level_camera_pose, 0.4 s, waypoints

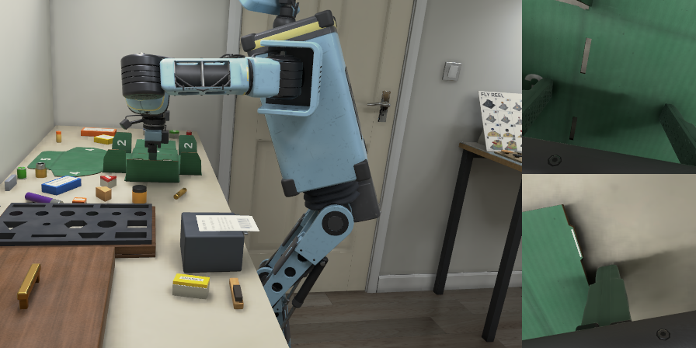R -362 419 1766, 0 100 -1, -19 1 98, 0. L -299 419 1408, 0 100 0, -19 0 98, 110. Base. Camera 434, 2 28 96, 100 -9 0
R409605691500600499481501598000 L425605602500600500481500598110 B500500500

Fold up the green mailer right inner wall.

R409603689500600499481501598000 L425608602500600501482499598110
